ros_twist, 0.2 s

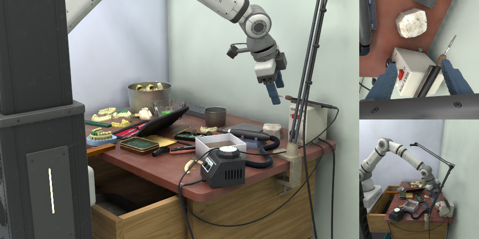R -95 -705 143, 6 -47 -88, 54 -73 42, 64. Base. Camera -1098 339 469, 78 -56 -27, -58 -81 -2

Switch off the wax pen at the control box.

twist: {linear: {x: -0.020, y: 0.028, z: -0.058}, angular: {x: 0.05, y: 0.83, z: 0.67}}
gripper: {position: 0.064}
cmd_vel: {linear: {x: 0.000, y: 0.000}, angular: {z: 0.00}}
